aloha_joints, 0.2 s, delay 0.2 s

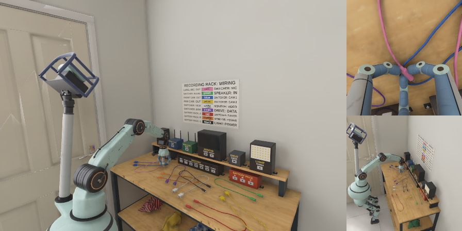R joints -13 45 66 -2 59 -26, 594 141 7, 0 0 -100, 77 64 0, 12, tips 0 -15 132, 14 7 133, -11 5 132. Torso joints 233. Base. Camera -336 -857 628, 72 67 -15, 68 -73 -5
[-0.226, 0.787, 1.155, -0.043, 1.033, -0.449, 0.09, 0.000, -0.015, 0.132, 0.014, 0.007, 0.133, -0.011, 0.005, 0.132, 0.233, 0.000, 0.000, 0.000]

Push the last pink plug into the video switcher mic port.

[-0.179, 0.793, 1.161, -0.036, 1.020, -0.498, 0.00, 0.000, -0.013, 0.131, 0.008, 0.004, 0.130, -0.007, 0.004, 0.130, 0.233, 0.000, 0.000, 0.000]
